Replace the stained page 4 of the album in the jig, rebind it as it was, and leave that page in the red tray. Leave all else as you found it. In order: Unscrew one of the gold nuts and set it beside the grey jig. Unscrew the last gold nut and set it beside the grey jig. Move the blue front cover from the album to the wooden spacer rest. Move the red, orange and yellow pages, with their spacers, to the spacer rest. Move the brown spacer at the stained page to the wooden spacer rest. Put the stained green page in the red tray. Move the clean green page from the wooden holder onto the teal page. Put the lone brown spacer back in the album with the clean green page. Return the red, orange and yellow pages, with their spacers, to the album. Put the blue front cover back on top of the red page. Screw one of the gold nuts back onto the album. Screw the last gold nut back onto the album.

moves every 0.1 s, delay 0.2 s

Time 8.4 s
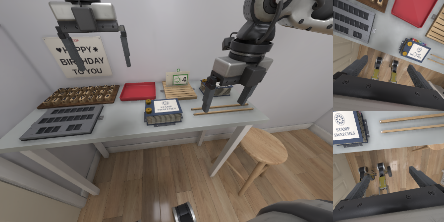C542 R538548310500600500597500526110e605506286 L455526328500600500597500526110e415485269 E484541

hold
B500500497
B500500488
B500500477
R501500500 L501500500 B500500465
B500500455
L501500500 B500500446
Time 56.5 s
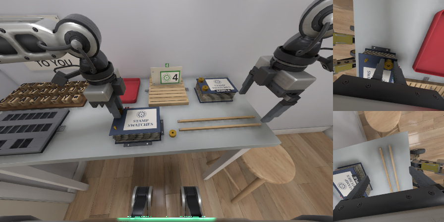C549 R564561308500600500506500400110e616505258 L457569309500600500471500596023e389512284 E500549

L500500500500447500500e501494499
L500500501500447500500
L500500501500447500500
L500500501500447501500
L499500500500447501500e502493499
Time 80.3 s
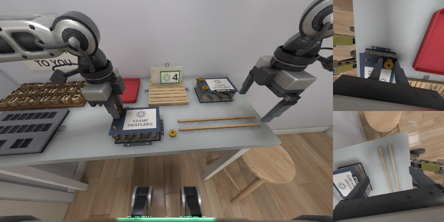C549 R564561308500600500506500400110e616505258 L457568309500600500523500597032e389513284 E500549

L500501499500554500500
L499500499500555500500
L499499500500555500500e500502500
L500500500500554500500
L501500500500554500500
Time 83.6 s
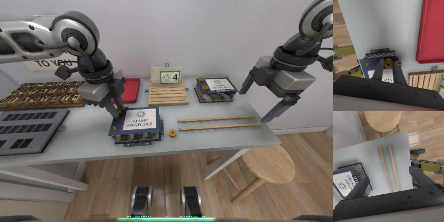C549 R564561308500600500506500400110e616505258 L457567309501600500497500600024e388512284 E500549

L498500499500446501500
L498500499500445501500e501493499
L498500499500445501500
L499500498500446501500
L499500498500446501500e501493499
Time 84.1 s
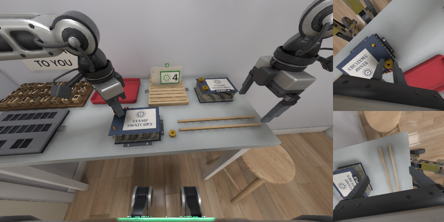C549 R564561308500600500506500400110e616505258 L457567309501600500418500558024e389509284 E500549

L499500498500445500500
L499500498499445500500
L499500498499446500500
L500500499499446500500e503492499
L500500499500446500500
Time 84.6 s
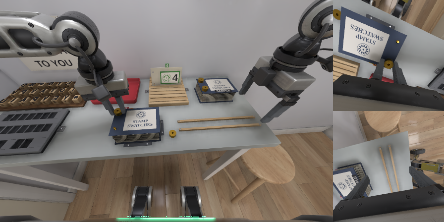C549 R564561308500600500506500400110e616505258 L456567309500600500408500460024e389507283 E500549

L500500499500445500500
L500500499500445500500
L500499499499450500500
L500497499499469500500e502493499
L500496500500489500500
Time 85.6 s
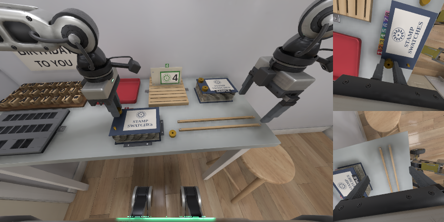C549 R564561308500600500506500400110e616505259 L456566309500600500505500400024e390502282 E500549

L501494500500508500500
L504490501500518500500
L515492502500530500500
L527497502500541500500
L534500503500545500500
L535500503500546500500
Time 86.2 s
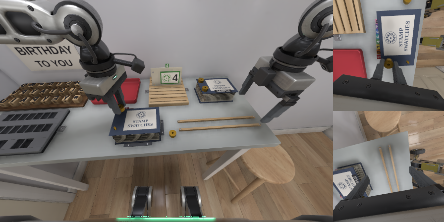C549 R564561308500600500506500400110e616505258 L463563309499600500463499407024e395502286 E500549

L534500503500546499500e528500518
L533500503500546499500
L534500503501546499500
L534500503500547499500
L534500503500547500500
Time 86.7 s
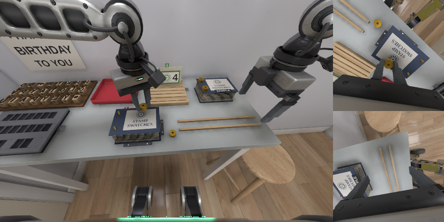C549 R564561308500600500506500400110e616505258 L482563311500600500405500469024e411503296 E500549

L533500503500546500500
L531502503500546499500
L527506503500546499500
L518515502500546500500
L509523500501547500500e508514505
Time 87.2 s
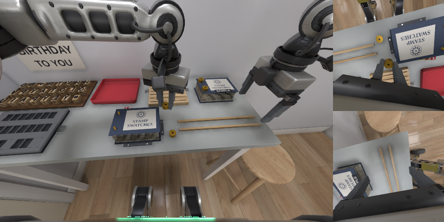C549 R564561308500600500506500400110e616505258 L499564312500600499416500554024e427508303 E500549

L502528500500546499500e503517504
L500528500500544500500e499517503
L500524500500537500500
L500518500500528500500
L500513500500515500500
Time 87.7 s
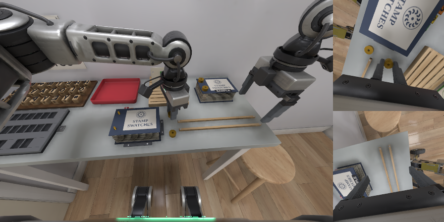C549 R564561308500600500506500400110e616505258 L501579312500600500486500599024e430516305 E500549

L500509500500505500516
L500505500
hold
hold
hold
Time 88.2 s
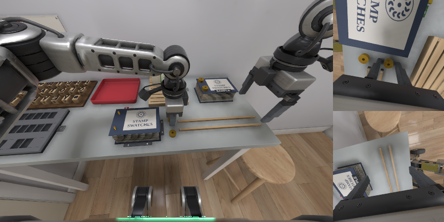C549 R564561308500600500506500400110e616505258 L501582312500600500495500600040e430519305 E500549

hold
L500484500
L499468500
L498457500
R498500500 L495456499500500500506
R485500499 L482466497
R470500497 L468480495500500500508
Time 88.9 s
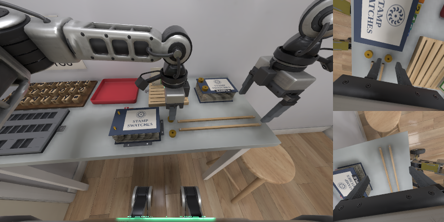C549 R564561308500600500506500400110e616505259 L501568312500600500495500600043e428511304 E500549

R458500497 L456491494
R451501496e472479530 L450497493500499500508
R447501496e466478532 L447500492
R447501496e463481531 L447501492499500500507
R448501496e460485529 L448501492
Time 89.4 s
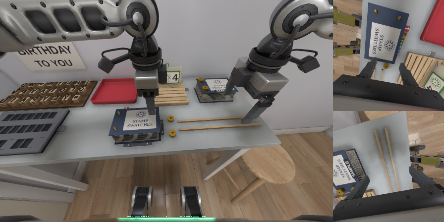C549 R544561307500600500506500400110e604496273 L479560309500600501494499600062e405510296 E500549

R448500496e458487526 L447501492500500500508
R448500496e455489524 L447500492
R448500496 L447500493500500501508
R448500496 L448500493499500501500
R448501496 L448501492499500500507
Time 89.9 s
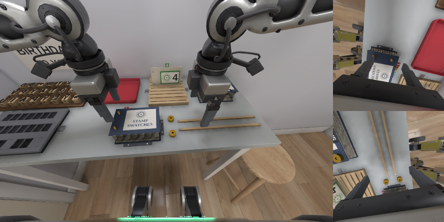C549 R515561305500600500506500400110e580489288 L450560305501600501494499600085e381515277 E500549

R448501496 L447500492
R448500496e450498508 L447500492500500501508
R450500496 L447500492
R454501496 L448500493500500501507
R464501497 L449500493
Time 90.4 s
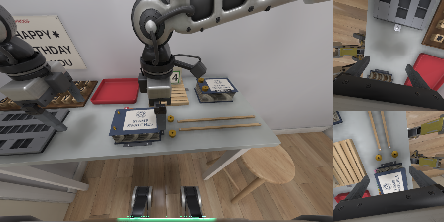C549 R486562303500600500506500400110e553488294 L421561302500600500494500600100e368522252 E500549

R476500498 L452500493500499500503
R488500499 L463500494
R497500500500501500500 L475501496
L488500499
L496500500
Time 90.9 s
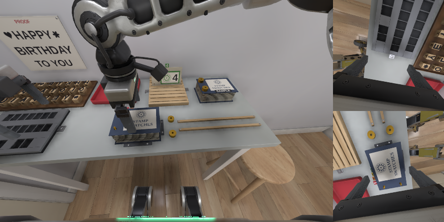C549 R472562302500600500506500400110e542490295 L396561298501600500494500600110e365526236 E500549

hold
hold
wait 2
L501500501
hold
hold
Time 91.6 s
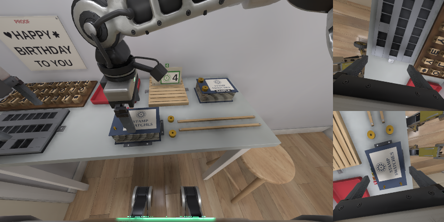C549 R472562302500600500505500400110e542490295 L395561298500600500493500600110e365526235 E500549

hold
R499508500
R499516501500499500500
R499517500
R499513500
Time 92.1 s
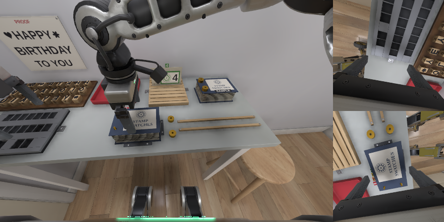C549 R472566303500600500506500400110e541491295 L395561298500600500493500600110e365526235 E500549

R500511500
R500509500
R500505500
hold
hold
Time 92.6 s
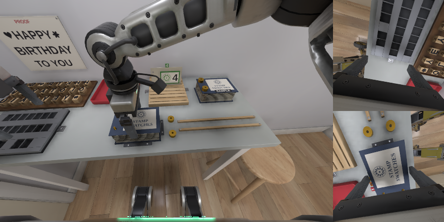C549 R472571303500600500506500400110e540494296 L395561298500600500493500600110e365526235 E500549

R500500500500500500490
hold
hold
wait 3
R500495500
R500490500
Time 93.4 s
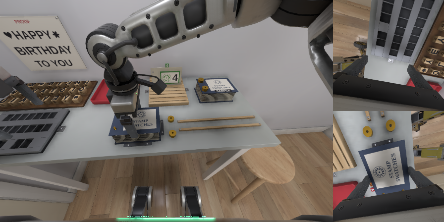C549 R472571303500600500506500400103e540494296 L395561298500600500493500600110e365526235 E500549

R500488500
R500488500
R500488500
R500490500
R500494500
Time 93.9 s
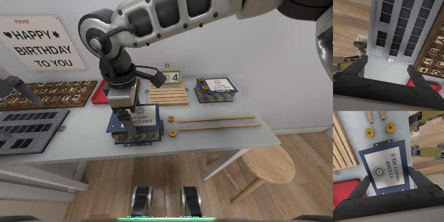C549 R472565303500600500506500400103e541491295 L395561298500600500493500600110e365526235 E500549

hold
hold
hold
R514501501e513495499
R530501502e528493499
R541500503e539495499
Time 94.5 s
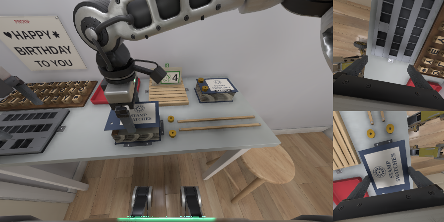C549 R474564303500600500506500400103e543490295 L395561298501600500493500600110e365526235 E500549

R545501503e543497497
R547501504e544498495
R547501503e544500493
R547502503e544501490
R547502503e544503487
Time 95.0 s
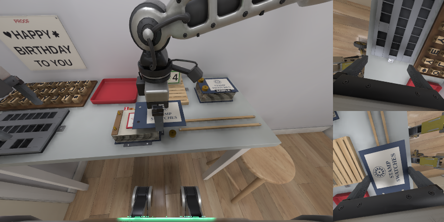C549 R496564304500600500506500400103e567488292 L395561298501600500493500600110e365526235 E500549

R547501503e544505484
R547501504e543507482
R547501504e542508479
R547501503e540510477
R547501503e538512475
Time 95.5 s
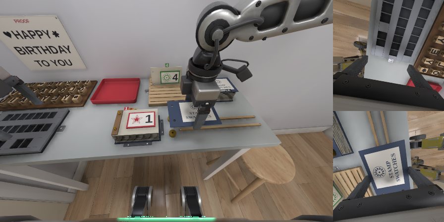C549 R524565305500600500506500400103e591492283 L395561298501600500493500600110e365526235 E500549

R547501503e536514473
R547501503500501500500e533515471
R547501504
R547501504
R547502504
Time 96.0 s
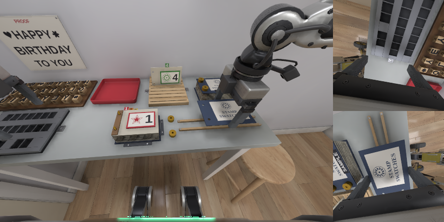C549 R548565307499600500505500400103e610500267 L395561298501600500493500600110e365526235 E500549

R543504503
R537508502
R525516502
R514524501
R505526501
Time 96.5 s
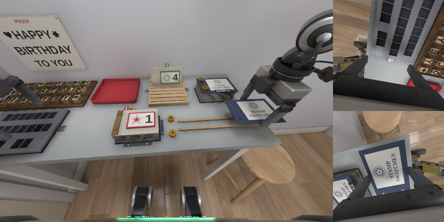C549 R571570308499600500505500400103e620511254 L395561298500600500493500600110e365526236 E500549

R501525500
R499519500
R499512500500500500510e500507503
R500505500
hold
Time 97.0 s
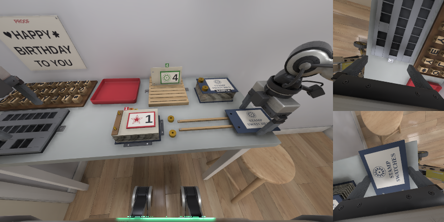C549 R573581308500600500505500400107e620515255 L395561298500600500493500600110e365525235 E500549

hold
hold
R500485500
R499468500
R496459500
